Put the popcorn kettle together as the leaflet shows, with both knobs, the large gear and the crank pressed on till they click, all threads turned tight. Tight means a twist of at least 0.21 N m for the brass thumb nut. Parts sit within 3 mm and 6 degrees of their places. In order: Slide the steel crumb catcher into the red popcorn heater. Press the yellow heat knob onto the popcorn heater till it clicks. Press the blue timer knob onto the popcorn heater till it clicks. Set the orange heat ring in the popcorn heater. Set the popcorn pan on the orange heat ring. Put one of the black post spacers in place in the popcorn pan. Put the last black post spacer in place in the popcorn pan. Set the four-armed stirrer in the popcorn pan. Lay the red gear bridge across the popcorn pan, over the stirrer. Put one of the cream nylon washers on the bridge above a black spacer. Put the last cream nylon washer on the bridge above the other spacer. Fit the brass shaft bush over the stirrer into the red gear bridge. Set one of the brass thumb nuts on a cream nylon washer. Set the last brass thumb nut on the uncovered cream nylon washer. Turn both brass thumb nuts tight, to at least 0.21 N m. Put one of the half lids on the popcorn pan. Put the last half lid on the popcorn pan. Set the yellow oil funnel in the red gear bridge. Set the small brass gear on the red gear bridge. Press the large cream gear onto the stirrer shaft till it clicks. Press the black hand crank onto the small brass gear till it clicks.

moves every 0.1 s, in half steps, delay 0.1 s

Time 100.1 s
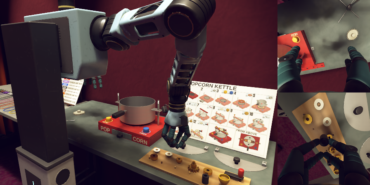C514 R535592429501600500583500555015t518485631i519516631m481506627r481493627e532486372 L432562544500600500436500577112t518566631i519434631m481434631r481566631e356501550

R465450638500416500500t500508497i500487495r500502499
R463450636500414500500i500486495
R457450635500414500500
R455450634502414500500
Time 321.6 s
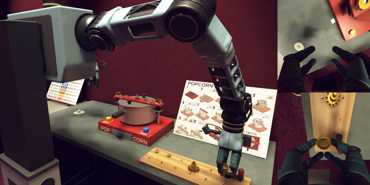C514 R571597395501600500558500582028t519478631i519522631m481509627r481492627e528484365 L432562544499600500542501409040t518528631i519471631m481472631r481528631e357494543

R429456610i500489497r500496501e495496495
R423458619i500487496m500501500r500499500
R421460623t500510497i500484495m500497499r500503499
R419460622i500483495m500496499r500505499
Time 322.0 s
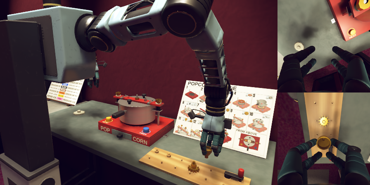C514 R559589413501600500558500582028t519478631i519523631m481513628r481489628e527484365 L432562544499600500542501409040t518528631i519471631m481472631r481528631e357494543

R418460624i500483494m500496499r500504499
R418460624
R418460624i500485495m500499500
R419460622t500509498i500486496m500502501r500498501
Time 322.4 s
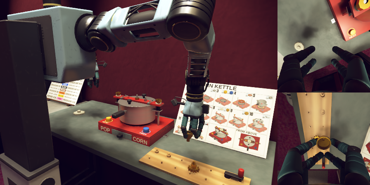C514 R547583433501600500558500582028t519478631i519522631m481509627r481492627e531488369 L432562544499600500542501409040t518528631i519471631m481472631r481528631e357494543

R419460622t500508498i500487496m500503501r500497501
R419460622t500507498i500488496m500503501
R418460624500498500500m500503501r500497501
R418460624i500489497
